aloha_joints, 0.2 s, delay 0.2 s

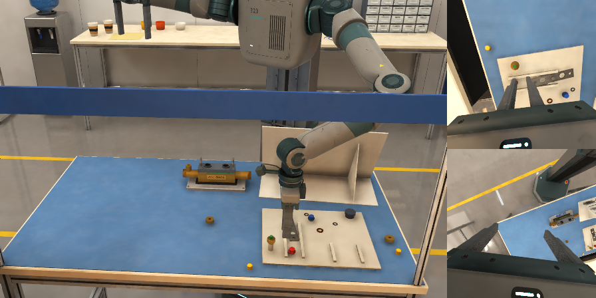R joints 112 80 -80 127 -67 112 -128, 384 -435 519, 0 0 -100, 0 100 0, 128. L joints 65 47 -90 83 -106 70 -21, 622 350 74, 0 0 -100, -88 -48 0, 26. Torso joints 930. Base. Camera 1619 788 889, -74 -49 -45, -55 83 0
[1.127, 0.812, -1.572, 1.456, -1.846, 1.215, -0.373, 0.21, 1.948, 1.399, -1.394, 2.213, -1.170, 1.960, -2.242, 1.00, 0.930, 0.000, 0.000, 0.000]

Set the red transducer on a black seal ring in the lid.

[1.101, 0.803, -1.566, 1.340, -1.829, 1.170, -0.477, 0.21, 1.949, 1.399, -1.394, 2.213, -1.170, 1.960, -2.242, 1.00, 0.930, 0.000, 0.000, 0.000]
